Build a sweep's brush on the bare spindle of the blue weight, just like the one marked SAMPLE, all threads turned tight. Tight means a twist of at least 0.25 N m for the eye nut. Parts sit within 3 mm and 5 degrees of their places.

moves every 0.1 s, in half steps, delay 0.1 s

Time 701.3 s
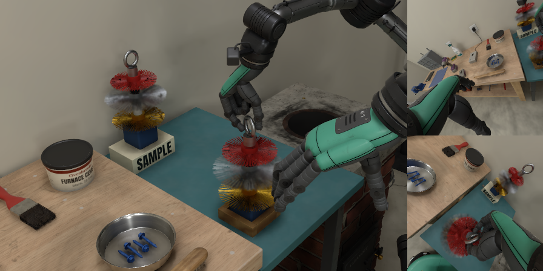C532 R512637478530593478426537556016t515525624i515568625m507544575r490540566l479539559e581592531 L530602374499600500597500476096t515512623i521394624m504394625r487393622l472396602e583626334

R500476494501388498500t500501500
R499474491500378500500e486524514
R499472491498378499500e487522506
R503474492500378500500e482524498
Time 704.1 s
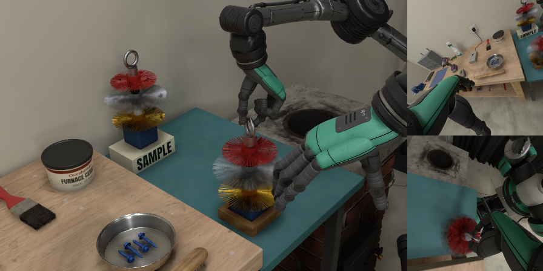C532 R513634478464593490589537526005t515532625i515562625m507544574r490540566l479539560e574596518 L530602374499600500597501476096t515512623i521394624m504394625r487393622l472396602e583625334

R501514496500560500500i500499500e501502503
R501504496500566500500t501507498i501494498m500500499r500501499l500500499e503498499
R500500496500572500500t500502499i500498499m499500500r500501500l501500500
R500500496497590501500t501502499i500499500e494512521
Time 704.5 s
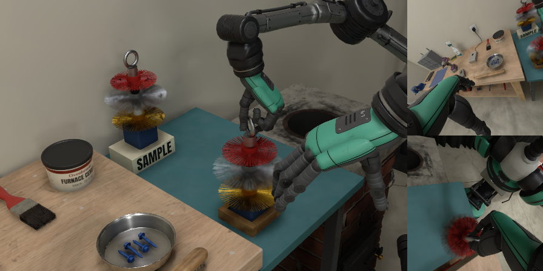C532 R513639478463593505592537489002t514534625i516559625m507544574r490540566l479539560e574597519 L530603374499600500597500476096t515512623i521394624m504394625r487393622l472396602e583626335

R498500495499612502500t502505499i501497499e492518529
R496500494499622502500t502510497i501492497m500500498r500500498l500500498e495520537
R493500495499626502500t504516495i502487495m501500497r500500497
R492498497499626504500t504517495i502486495l500500497e509502540
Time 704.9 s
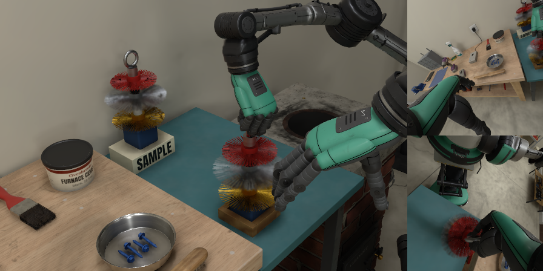C532 R513639478476593529560538430001t513534624i516558625m506544574r490541565l479539559e573600524 L530602374499600500597501476096t515512623i521394624m504394625r487393622l472396602e583626335

R494498500500626504500t503516495i502485494m500500497r500500497e517490536
R494498500501624503500t502514496i503484494m500500497r500500497l501501497
R493498502501624503500t501513496m500500497
R494500504501626503500t501512496m500500497r500500497l500501498
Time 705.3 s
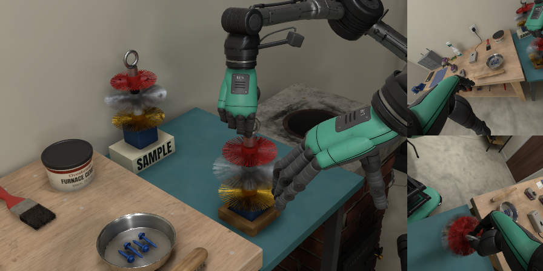C532 R512639478512593536473537411000t515538623i516558625m506544569r490540561l479540555e576599530 L530602375499600500597500476096t515512623i521394624m504394625r487393622l472396602e583625334

R496500505501626503500i502485494m500500497l500500498
R495500507502626501500t501511496i502486494m500500497r500501497l500500498
R497498508502626501500t501510497i502487495m500500497l500501498e522474491
R499498508502626501500m500500497l500501498e509488493
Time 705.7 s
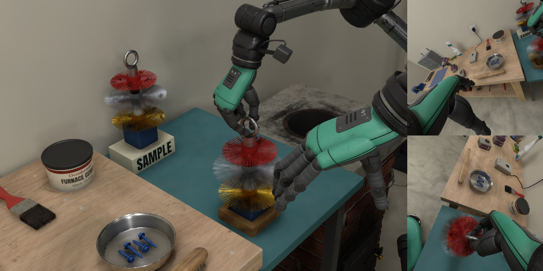C532 R512639478535593513414537465000t514539623i517557625m507544566r490541558l479540553e582592533 L530602374499600500597500476096t515512623i521394624m504394625r487393622l472396602e583625334

R501500509503626499500t501511497i502485494m500501498r500501499e498500495
R501500509503626499500i501485494m500501498l500501499e488508491
R504500508501626498500e488504481
R506500507501626498500t501510497i500487495r499501499e487506478
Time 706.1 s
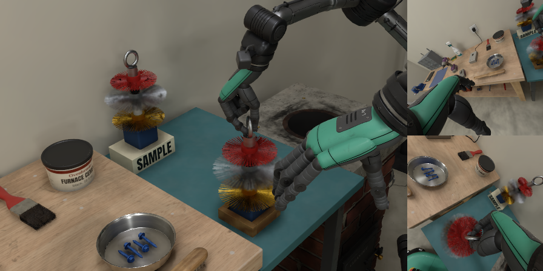C532 R512639478532593481419537546000t514538623i517557625m507545563r490542557l478542551e582591532 L530602374499600500597501476096t515512623i521394624m504394625r487393622l472396602e583625334

R506498507501622498500
R506498507500600500500t501508498i502489496
R507498505500574500500
R505498504499562497500
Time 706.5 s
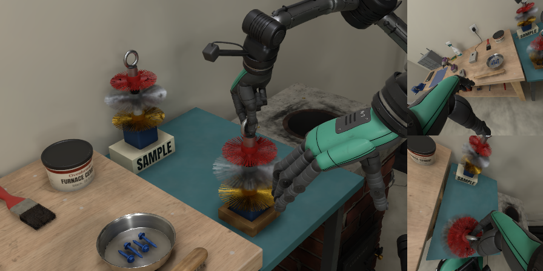C532 R512639479509593465474536589000t514538624i516557625m507545562r490543556l478542551e581591527 L530603374499600500597501476096t515512623i521394624m504394625r487393622l472396602e583626334

R505500504499560497500t500508498i501490497e498496478
R506500502498558499500t500507498i501491497
R506498502497558501500i501492497
R504500500497558501500t500506498i501494497
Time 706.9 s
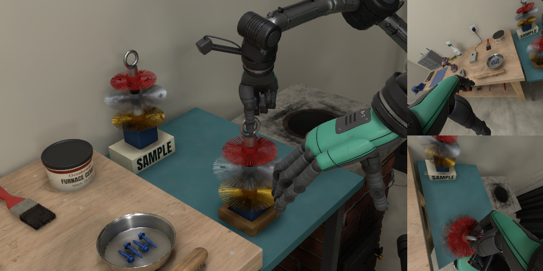C532 R513639479494593464513536592000t514537624i516557625m507545562r490543556l478542551e580590523 L530603374499600500597500476096t515512623i521394624m504394625r487393622l472396602e583626335

R504500500498558499500t500504499i501495498m500500501e498500482
R504500500498558499500m500500502r500500501l501499501
R504498500498554499500t501509497i501491497
R504498500497536501500t502513496i502489496
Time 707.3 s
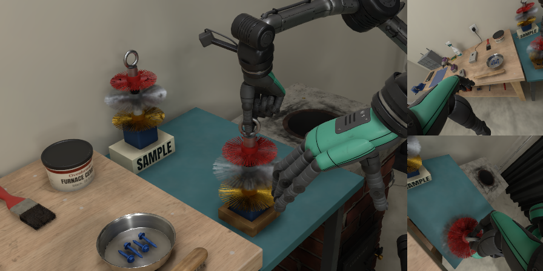C532 R513639479480593469549536579001t512535624i516557625m507545564r490542556l478542551e579590519 L530603374500600500597500476096t515512623i521394624m504394625r487393622l472396602e583626335

Rm500500499r500501499
Ri502488495l500501499
Rt502512496i502486494
R499500502498492499500t501509497i501490496
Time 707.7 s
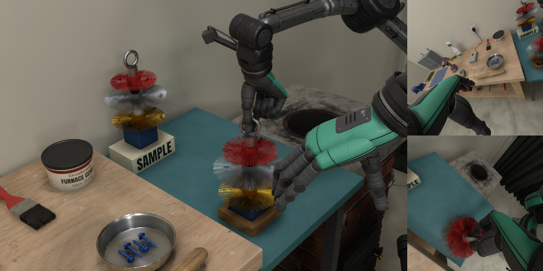C532 R513639479477593472558537573000t513537623i517557625m507545563r490543556l478542551e579591518 L530602374499600500597501476096t515512623i521394624m504394625r487393622l472396602e583626335

R497496501498454499500t500503499i500497499l500499501
R495492502496412500500t500499500i500501500e507496526
R494480504496388500500t500498500i500502500e512492530
R495468502497384501500t500497500i500503500e512494530
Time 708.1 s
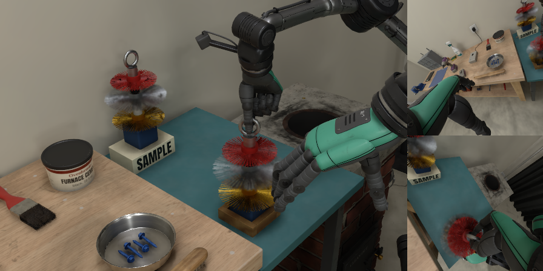C532 R513638478491593463524538589000t513537623i517557624m507545563r490543556l478541552e579591520 L530603374499600500597500476096t515512623i521394624m504394625r487393622l472396602e583626335

R496464500500384500500t500497500i500504500e509500529
R494464498502384501500t500497500i500504500e505502527
R494472498500384500500t499498500e502508530
R496480494500384500500t502500500i499502500m499499511r500497510l501498508e497514531
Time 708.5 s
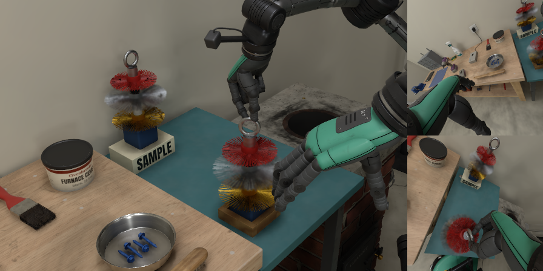C532 R512631479520593468450538578006t513532624i517563625m507545563r490543556l478541552e581590526 L530602374499600500597501476096t515512623i521394624m504394625r487393622l472396602e583626335

R496490492500384500500t502505499i499496499m500499510r500497509l501498507e492520529
R496496492500384500500t502509498i500492498m500499506r500499505l501499503e488524526
R499500491500384500500t501509498i501490498m500500498r500501498l501501498
R502502490500384500500i501493498r500500497
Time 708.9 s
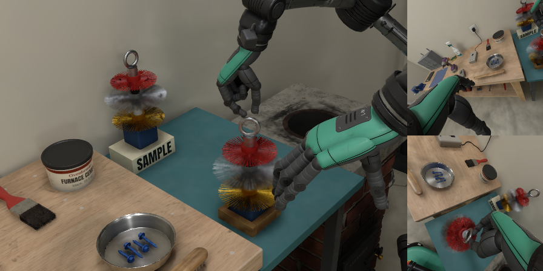C532 R512629479537593494409538516000t515538622i516559624m507543572r490541564l479539558e580594532 L530603374499600500597500476096t515512623i521394624m504394625r487393622l472396602e583626335

R503500492500384500500t501505499i501496499m500500497r500500497l500500498e480528508
R502500494498384499500t500491503i499506503m500501503r500499503l500499503e479526499
R505498493500384500500i499507503r500500505l500499504
R506500496501384498500
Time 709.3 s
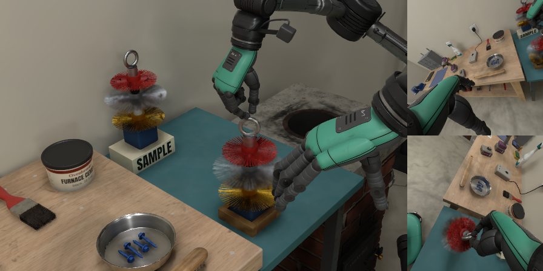C532 R512629478532593520421537451000t516540622i517556624m506544569r490540562l479539556e576600533 L530602374499600500597500476096t515512623i521394624m504394625r487393622l472396602e583626335

R506500496501384498500m500500502r500500502e478528479
R505500498500392500500
R505500498500430500500
R504500501500472500500m500500501
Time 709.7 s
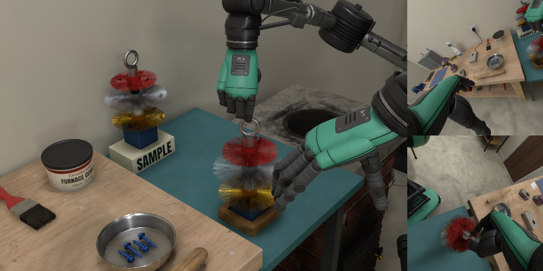C532 R512629478505593537487537408005t515532625i516562626m506544573r490540566l479539560e571606530 L530603374499600500597501476096t515512623i521394624m504394625r487393622l472396602e583626335

hold
R500498500500500500500
hold
hold
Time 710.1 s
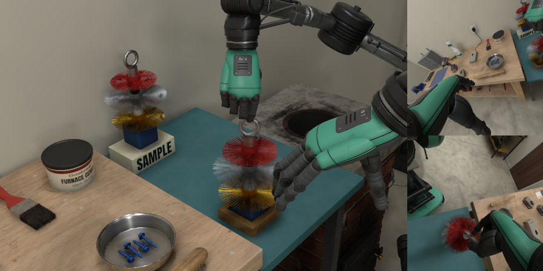C532 R512629478503593537492537407006t515532625i516562626m506544574r490540566l479539560e570607529 L530602374499600500597501476096t515512623i521394624m504394625r487393622l472396602e583626335

R500516500500514500500
R499534502500528500500e504504523
R497546501500534500500
R497542501500538500500t500504500i500497500
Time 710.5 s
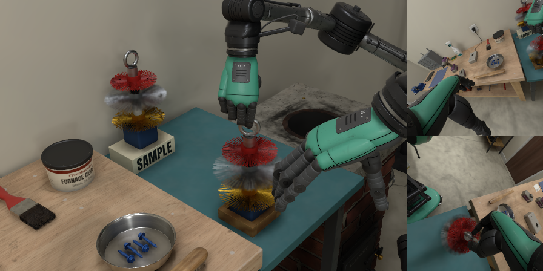C532 R512634478508593537481537409006t515532625i516562626m506544574r490540566l479539560e570607531 L530603374499600500597500476096t515512623i521394624m504394625r487393622l472396602e583626334

R497530501500548500500t500505499i500496499
R496514500500560500500t500510497i501490497m500500498r500500498l500501498
R496502500499566502500t500503499i500498499m500499500r500500499l501500500e515482512
R497500503499568502500t501508498i501494498m500500499r500500499l500500499
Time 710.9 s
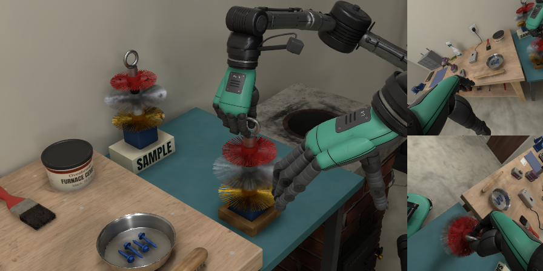C532 R512639478521593531450538422000t515536624i516557625m507544573r490540565l478539559e571608535 L530602374499600500597501476096t515512623i521394624m504394625r487393622l472396602e583626335

R497500503500564500500t502514496i502488496m500500497r500500497l500500498
R497500503500560500500t503517494i503484494m500500497l501500497
R497500503500558500500m500500497r500500497l501501497e513480500
R499500504502560501500t502514495m500500497r500500497
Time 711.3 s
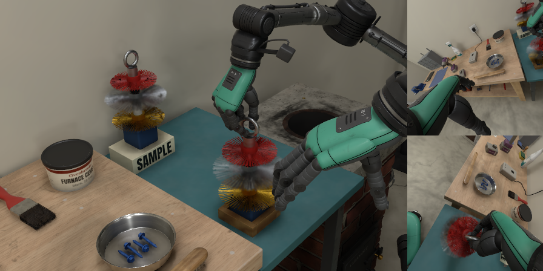C532 R512639478532593518420537452000t515538623i516557625m507544571r490540562l479539556e574605537 L530602374499600500597501476096t515512623i521394624m504394625r487393622l472396602e583626335

R499500504503560499500m500500497l500501498
R499500504501558498500t501512496m500500497r500500497l500500498
R499500504501558498500
R499500504501558498500m500500497r500501497l500501498e509480488
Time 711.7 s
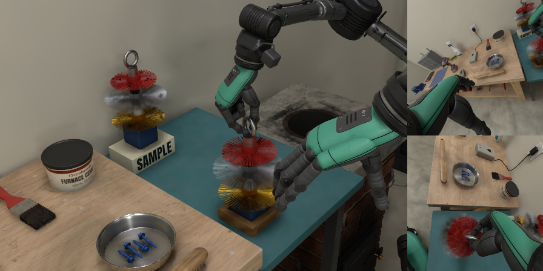C532 R512639478536593504408536488000t516539623i517557625m507544567r490540559l479540554e577601537 L530602374499600500597501476096t515512623i521394624m504394625r487393622l472396602e583626335

R500500504501558498500
R500500504501558498500m500500497l500501498
R500500504501560498500
R500500504500560496500i502485494m500501498r499501499l500501499e505484481
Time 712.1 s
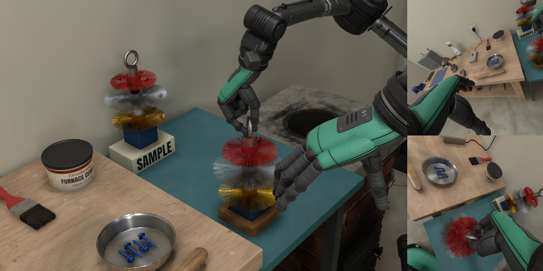C532 R512639479535593491409536522000t516539623i517557625m507544564r490541557l478541552e579597536 L531602374499600500597501476096t515512623i521394624m504394625r487393622l472396602e583626334

R500500504499558497500
R500500504499558497500
R503500503499558497500r500502499
R503500503499560497500
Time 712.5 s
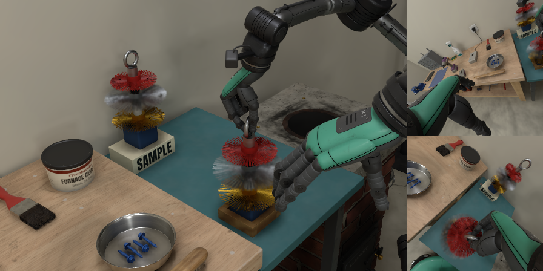C532 R512639479527593475430537561000t516539623i517556625m507545563r490542556l478542551e580594533 L530602374499600500597501476096t515512623i521394624m504394625r487393622l472396602e583626335

R503500503499558497500e501488479
R503500503499558497500
R503500503498558499500
R505500504498558499500
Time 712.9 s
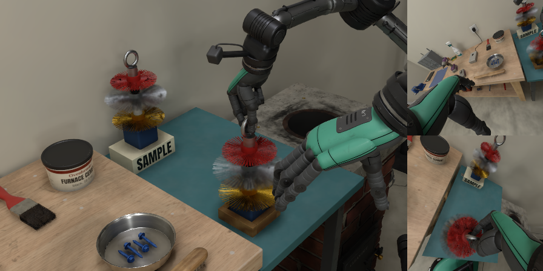C532 R512639479515593467461537584000t516539623i517556625m507545563r490543555l478542551e580592529 L530602374499600500597501476096t515512623i521394624m504394625r487393622l472396602e583625334

R503500503498558499500
R503500503498560499500e499494478
R506498502496560499500
R506498502496558499500
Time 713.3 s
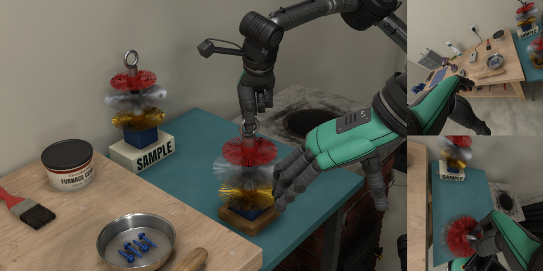C532 R513639479502593464493536593000t516539623i517556625m507545562r490543555l478542551e580591525 L530603374499600500597500476096t515512623i521394624m504394625r487393622l472396602e583626334

R504498501496558499500t500511497
R504500501497558501500
R504500501497558501500e499498485
R504498500497556501500i502487494
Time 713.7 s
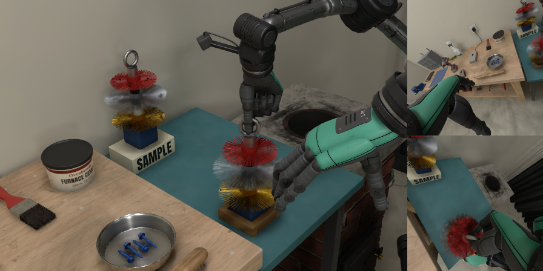C532 R513639479485593467536537586000t515537624i517556625m507545562r490543555l478542551e579591521 L530603374499600500597501476096t515512623i521394624m504394625r487393622l472396602e583626334

R503498499497542501500t501511496i501488495
R502500501497526501500t501509497i501489496
Rt501507498i502491497
Rt501510497i502488495
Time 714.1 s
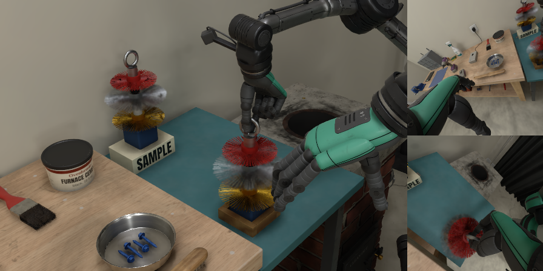C532 R513639479477593472557537573000t515537623i516555624m507545562r490543555l478542551e579591518 L530603374499600500597500476096t515512623i521394624m504394625r487393622l472396602e583626335

Rt501511496
Rt501511497
R502498501497496501500t500508498i501492497
R499498502497476501500t500503499i500497499
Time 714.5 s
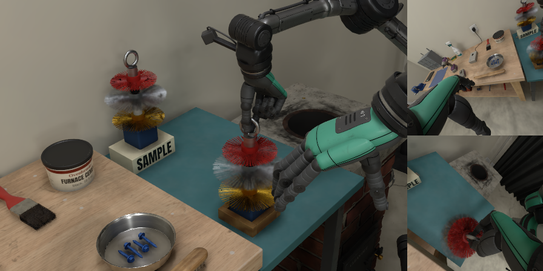C532 R513639479477593471557537573000t516537623i516555624m507545562r490543555l478542551e579591518 L530603374499600500597500476096t515512623i521394624m504394625r487393622l472396602e583626335

R497496501498452499500t500499500i500501500
R497494501498440499500t500499500i500502500e507496515
R497492501497432501500t500498500i500503500
R497482503497412501500t500498500i500504500
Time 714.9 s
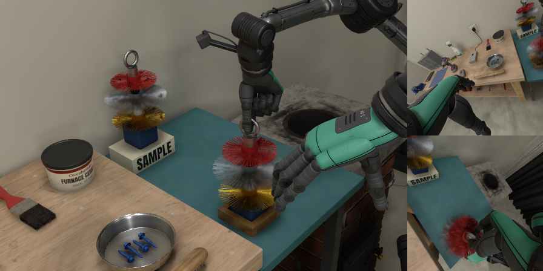C532 R513638479488593465531537588000t516535624i516556624m507545562r490543555l478542551e579591520 L530602374499600500597500476096t515512623i521394624m504394625r487393622l472396602e583626335

R496472500500390500500t500496500i499505500e509500529
R492464499500378500500e509498527
R492464497500376500500e505502527
R495468496500376500500t499499499e500510530
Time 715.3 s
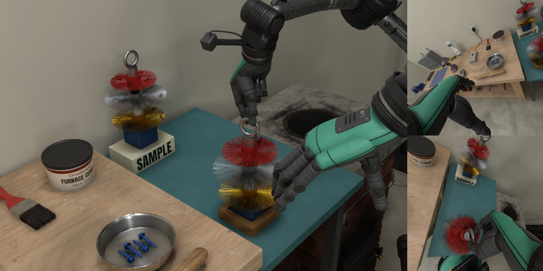C532 R512633479517592466460538583008t516531624i515563625m507545562r490543555l478542551e581591526 L530602374499600500597500476096t515512623i521394624m504394625r487393622l472396602e583626335

R496480492500374500500t499499501i500502501m499499512r500497511l501497509e494518528
R495492490500374500500t500504500i501497500m499499511r500497510l501497508e490524526
R495498490500374500500t501511498i502490498m500499506r500499505l501498504e485528522
R498500489500374500500t501517495i503483495m500500497r500500497l500501498e481532516
